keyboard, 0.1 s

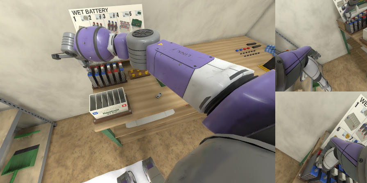R -300 384 459, 0 100 0, -30 0 95, 6, tips 15 30 124, 16 59 126, 7 44 64, -10 42 56. L -480 276 -13, 0 100 0, 46 0 -89, 96, tips 15 12 123, 21 -106 124, 4 -106 125, -13 -107 122. Base. Head -27 53. Camera 1371, 0 80 60, 100 0 0

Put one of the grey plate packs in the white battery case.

R> r1 x6 middle 0 1 0
